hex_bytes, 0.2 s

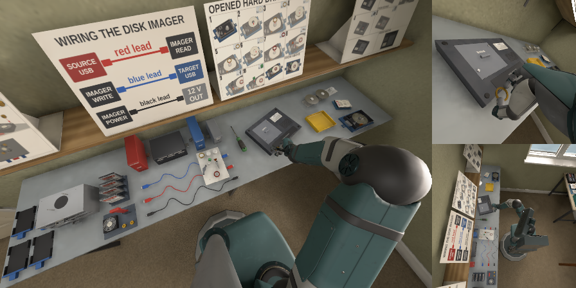R 356 744 358, -13 99 8, 53 0 85, 17, tips 17 24 107, 18 67 108, 6 45 65. Base. Head 68 62. Camera 801, 0 88 47, 100 0 0

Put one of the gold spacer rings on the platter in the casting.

800800800800800800FCA800800800800800800800800800AC0800800800800
